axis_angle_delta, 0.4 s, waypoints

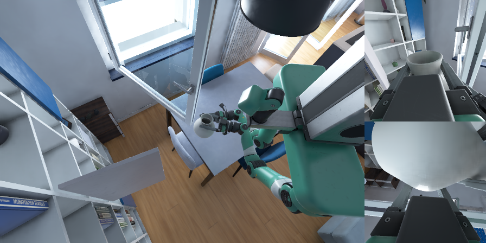R 314 -286 1250, 98 17 -5, 5 1 100, 60. L 314 -226 1338, 99 -17 -3, -17 -99 -2, 70. Base. Camera 438 290 2310, 0 -46 -89, -100 -7 4

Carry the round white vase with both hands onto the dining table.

right position: 0.0 0.1 0.1; rotation: 0.88 -0.35 0.33 0.3; gripper: 5.9
left position: -0.1 -0.2 0.2; rotation: -0.87 0.34 -0.36 0.7; gripper: 6.1
base: -5.6 -7.9 -12.7
